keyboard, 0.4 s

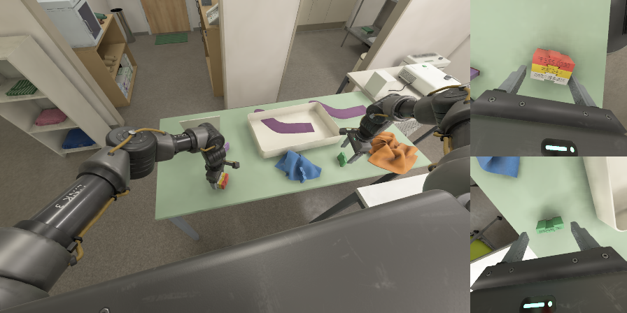R 539 683 477, 0 100 0, 3 0 100, 84. L -79 729 366, 0 100 0, -31 0 -95, 84. Base. Head -14 56. Camera 1544, 0 83 56, 100 0 0

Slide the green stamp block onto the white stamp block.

R> a1 f13 w1
